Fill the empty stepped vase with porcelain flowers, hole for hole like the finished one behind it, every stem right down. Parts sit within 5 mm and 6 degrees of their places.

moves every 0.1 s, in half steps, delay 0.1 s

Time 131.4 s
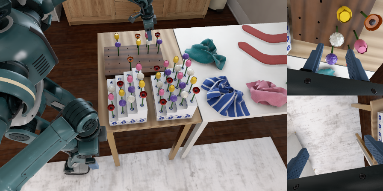C556 R468663305499600499488500599110e414622255 L514696478514599502486500599044e436634502

hold
L500500500
L500504500
L502526499
L501550497
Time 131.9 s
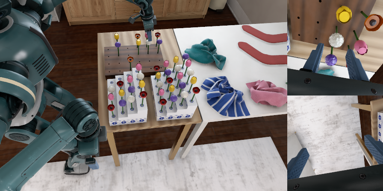C556 R468663305499600499488501599110e414621255 L514696478514599502486500599044e436634502

L499554498
L500546500e503512496
L500526500
L500508500
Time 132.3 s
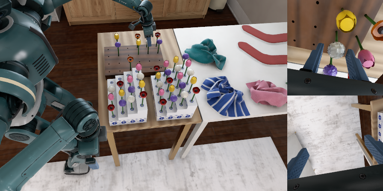C556 R468663305499600499488501599110e414621255 L514707478514599502486500599044e437638501

hold
L500500500500500500479
hold
hold
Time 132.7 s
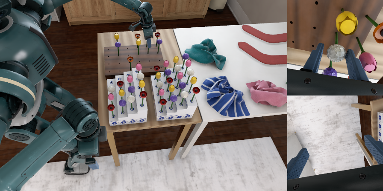C556 R468663305499600499488501599110e414621255 L514708478514599502486500599039e437638501

hold
hold
hold
L500484500
L500468500
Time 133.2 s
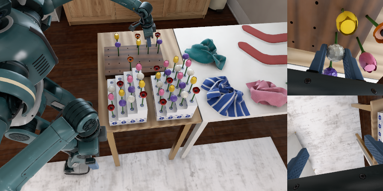C556 R468663305499600499488501599110e414621255 L514708478514599502486500599032e437638501

L498462501
L500462500
L500462500
L499458498
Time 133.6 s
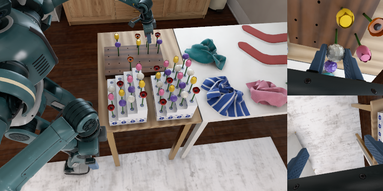C556 R468663305499600499488501599110e414621255 L514701478514599502486500599032e436635502

L495442491
L492426480
L480424457
L469436433
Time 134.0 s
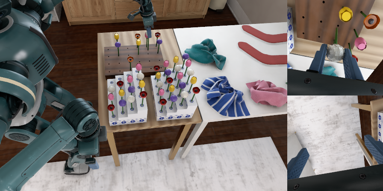C556 R468663305499600499488501599110e414621255 L513688476514599502486500599032e436630503

L464450417
L459460409e508474489
L457470405e514478484
L457476405e518482479
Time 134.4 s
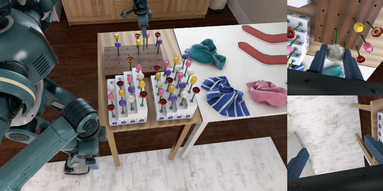C556 R468663305499600499488501599110e414621255 L506676459514599502486500599032e436624501

L458482402e525482471
L461486399
L463492400
L466500400
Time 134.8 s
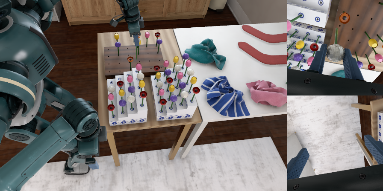C556 R468663305499600499488501599110e414621255 L497672438514599502486500599032e442621495

L472512404
L479522407
L486530426
L490532451
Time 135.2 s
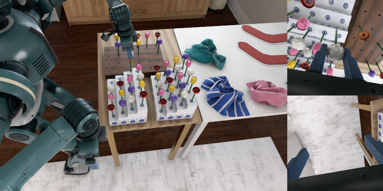C556 R468663305499600499488501599110e414621255 L490674417514599502486500599032e450620483

L494532476
L499528494
L500518500
hold
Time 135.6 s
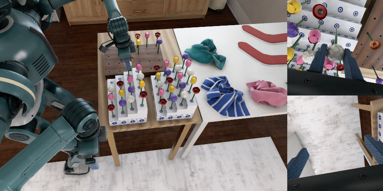C556 R468663305499600499488501599110e414621255 L489681410514599502486500599032e453623479

hold
hold
L500502500
L500506500
L500510500
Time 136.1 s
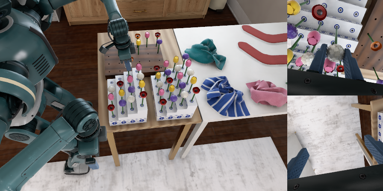C556 R468663305499600499488501599110e414621255 L489682410514599502486500599032e453623479

L500510500
L500512500
L500512500
L500512500e500498500
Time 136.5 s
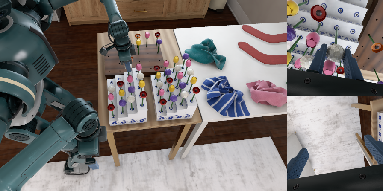C556 R468663305499600499488500599110e414621255 L489684410514599502486500599032e454625479

L500512500
L500510500
L500512500
L501512502
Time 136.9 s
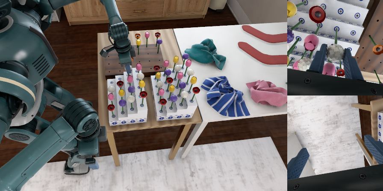C556 R468663305499600499488501599110e414621255 L489687410514599502486500599032e454625479

L501510502
L502510499
L502512499
L500512500
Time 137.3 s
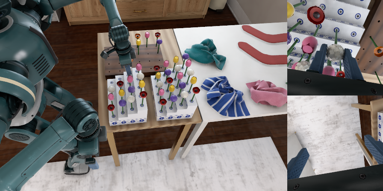C556 R468663305499600499488501599110e414621255 L489690410514599502486500599032e454626478

L501510502
L501510502
L502512499
L502512499
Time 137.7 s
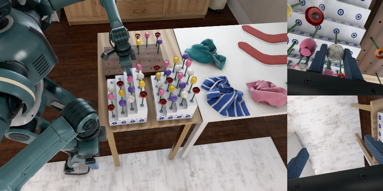C556 R468663305499600499488500599110e414621255 L489692410514599502486500599032e454627478

L500510500500500500510
L501506502500500500506
hold
hold
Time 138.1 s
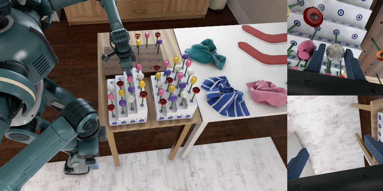C556 R468663305499600499488501599110e414621255 L490694410514599502486500599038e454629478

hold
hold
L500472500
L498446501500500500506
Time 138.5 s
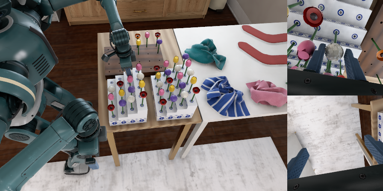C556 R468663305499600499488501599110e414621255 L490693410514599502486500599038e454629478

L496440509
L491448521
L480468549
L470490577
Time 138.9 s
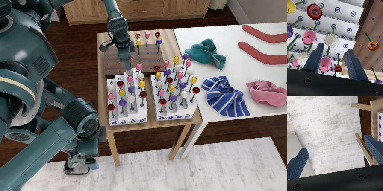C556 R468663305499600499488500599110e414621255 L488681414514599502486500599044e452623481

L463506594
L463514598
L465516597e425506577
L469516597
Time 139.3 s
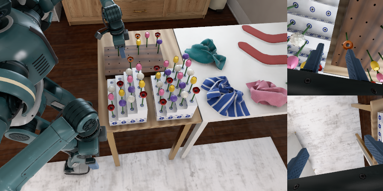C556 R468663305499600500488500599110e414621255 L480683434514599501486501599044e440624498

L472514598
L472516598
L474518597
L476524596
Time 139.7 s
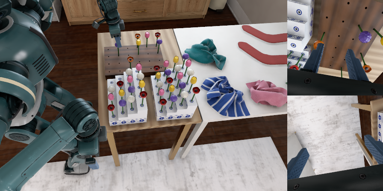C556 R468663305499600499488500599110e414622255 L474686455514599501486501599044e422627512

L479532581
L483540563
L492538536
L497530515
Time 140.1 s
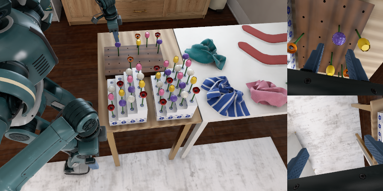C556 R468663305499600499488500599110e414622255 L470693471513599501486501599044e406632519

L500516504
hold
hold
hold
L499526498
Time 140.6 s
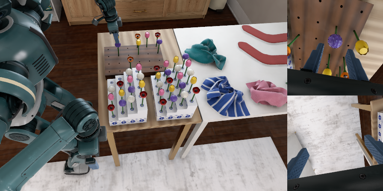C556 R468663305499600499488501599110e414622255 L470696472514599501486500599044e405633519

L498550496
L499556498e511508499
L502544499
L502524499
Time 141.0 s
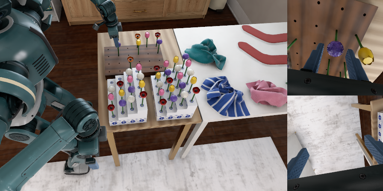C556 R468663305499600499488501599110e414622255 L469705472513599502486500599044e406634519

hold
hold
L498500501500500500480
hold
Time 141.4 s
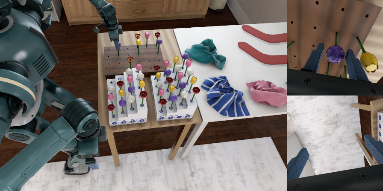C556 R468663305499600499488501599110e414621255 L470708472514599502486500599044e407635518

hold
hold
hold
hold
L500484500
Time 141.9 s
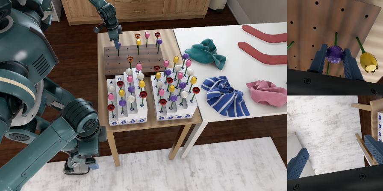C556 R468663305499600499488501599110e414622255 L470708472514599502486500599031e407635518

L500470500500500500490
L502462499
L500462500
L500462500
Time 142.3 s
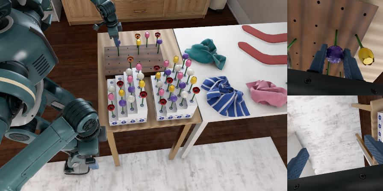C556 R468663305499600499488500599110e414622255 L470702472514599502486500599031e406634519

L499462498
L500458487
L502454470
L504460439
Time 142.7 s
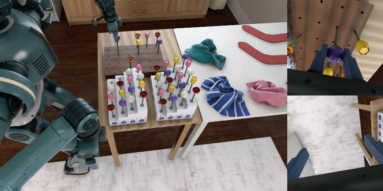C556 R468663305499600499488501599110e414622255 L470694470514599501486501599031e406632519

L508470412e573474471
L509478396e586474462
L509482396
L511486395
